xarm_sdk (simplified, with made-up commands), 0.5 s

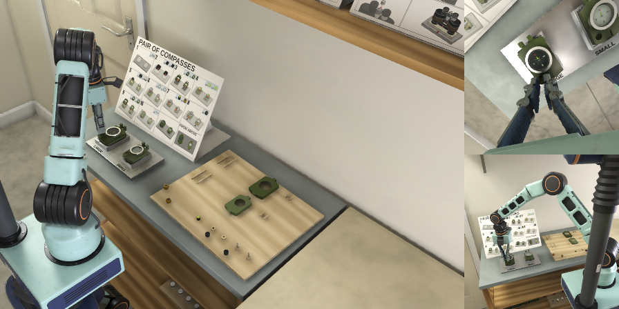R 367 422 86, 0 0 -100, -30 -95 0, 10. Base. Camera -271 -859 1147, 53 54 -65, 72 -69 2
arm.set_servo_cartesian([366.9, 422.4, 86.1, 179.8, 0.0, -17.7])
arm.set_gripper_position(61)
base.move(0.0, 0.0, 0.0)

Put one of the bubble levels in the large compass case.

arm.set_servo_cartesian([366.9, 422.3, 71.2, 181.2, 0.0, -17.7])
arm.set_gripper_position(46)
base.move(-0.1, -0.1, 0.0)
